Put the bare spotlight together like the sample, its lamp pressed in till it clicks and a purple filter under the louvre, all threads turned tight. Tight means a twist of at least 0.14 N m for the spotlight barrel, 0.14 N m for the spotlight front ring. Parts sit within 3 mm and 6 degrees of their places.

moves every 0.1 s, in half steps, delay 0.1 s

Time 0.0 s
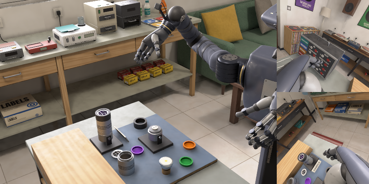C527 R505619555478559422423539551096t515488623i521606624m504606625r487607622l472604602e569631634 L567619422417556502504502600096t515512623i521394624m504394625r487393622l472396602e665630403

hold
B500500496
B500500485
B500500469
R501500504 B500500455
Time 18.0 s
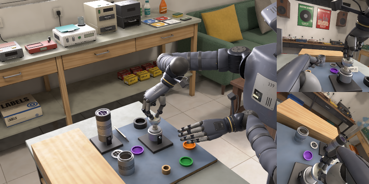C527 R510666513498600499403498476005t516538621i523559624m506559623r490540561l479539556e528644596 L543676498428557539566541563096t515512623i521394624m504394625r487393622l472396602e602661415

Rt500495502r500501498l500501499
Rt500494502i501504501m500503501r500502500
Rr500501501l500501501
R496520499504498497500t499492503i500504502m500504502
R490494488502486498500t499485504i501511503m500511503r500500502l500500502
R481468473500470500500t499472504i502523503m500519503r500499504l500499503
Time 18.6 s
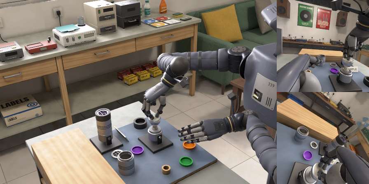C527 R510666513499600499403499474009t516537622i523560624m506561624r490541561l479540555e528644596 L543676498428557539566541563096t515512623i521394624m504394625r487393622l472396602e602661415

R463460448498452502500t500467501i500530500m500529500r500499505
R451472427498436500500t500475499i500524499m500524499r500499503l500499503
R443490416500430500500r499500502
R439502415500430500500
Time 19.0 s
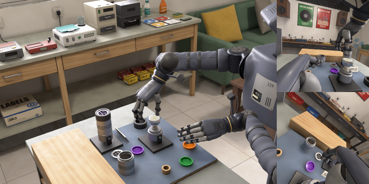C527 R501660500500600499421499438075t515502625i524592626m506592625r491540565l478539559e526643589 L543676497428557539566541563096t515512623i521394624m504394625r487393622l472396602e602661415

R439510415500430500500
R441518419498432502500
R449524428498438502500
R457532438500444502500
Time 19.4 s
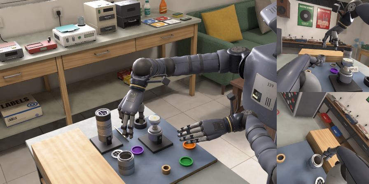C527 R488663482501600500463500407080t515499624i524594625m506594625r490540566l478539560e526643570 L543676497428557539566541563096t515512623i521394624m504394625r487393622l472396602e602661415

R465538449498448502500
R476544464498456502500
R486538480500468502500
R495520493500484500500
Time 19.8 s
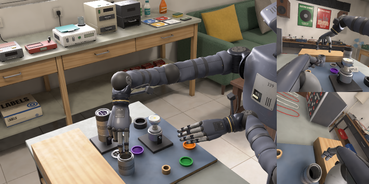C527 R482672472500600500498500400080t515499624i524594625m506594625r490540566l478539560e529642552 L543676497428557539566541563096t515512623i521394624m504394625r487393622l472396602e602661415

R500504500
hold
hold
R500518500t500501500i500499500m500499500
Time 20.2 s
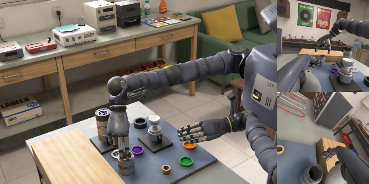C527 R481673472500600500503500400080t515499624i524594625m506594625r490540566l478539560e530641552 L543676497428557539566541563096t515512623i521394624m504394625r487393622l472396602e602661415

R500538500
R500544502
R500540502
R502534500e502514510
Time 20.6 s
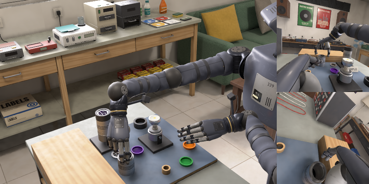C527 R481679472500600500502500400078t515500624i524593625m506593625r490540566l478539560e530645552 L543676497428557539566541563096t515512623i521394624m504394625r487393622l472396602e602661415

R502526498498500502500
R500514500
hold
R500498500
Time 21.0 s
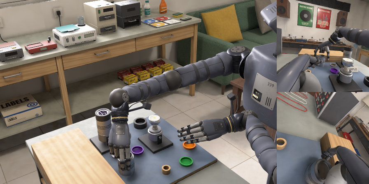C527 R481685472499600499502499400078t515500624i524593625m506593625r490540566l478539560e530648554 L543676497428557539566541563096t515512623i521394624m504394625r487393622l472396602e602661415

hold
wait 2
R500500500502500500500t500509500i500491500m500491500
R500502500502500498500t500513500i500488500m500488500
Rt500512500i500488500m500488500
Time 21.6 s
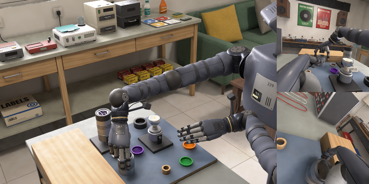C527 R481685472500600500503500400069t515504624i524588625m506589625r490540566l478539560e530648554 L543676497428557539566541563096t515512623i521394624m504394625r487393622l472396602e602661415

Rt500511500i500488500m500488500
Rt500499500i500497500m500496500
R500494500500498500500t501510499i499497499m500497499r500500499l501500499
R500472502500490500500t501521497i499493499m500494498r500500497l501500497
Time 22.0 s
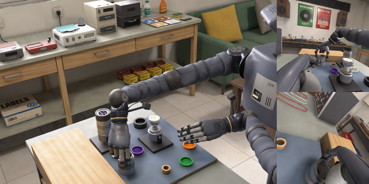C527 R481685471500600500503500400056t515509624i524580626m506580626r490540566l478539560e530648553 L543676497428557539566541563096t515512623i521394624m504394625r487393622l472396602e602661415

R505446505500480500500t502529495i499490499m500490497
R515422518500462500500t502526496i499488499r500500497
R524410532500446500500t502527495i498485498m500485497r500500497l501501497
R534414547500438500500
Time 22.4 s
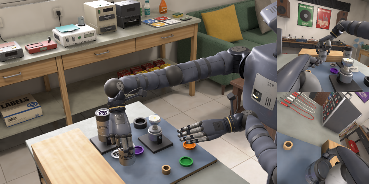C527 R484670475500600500530500405053t515513624i524581625m506581625r490540562l479539556e531637548 L543676497428557539566541563096t515512623i521394624m504394625r487393622l472396602e602661415

R543424560500436500500r500500497
R549436571502436500500r500501497l500500498
R552446576502436500500
R555456582502436498500r500501497l500500498e487488555
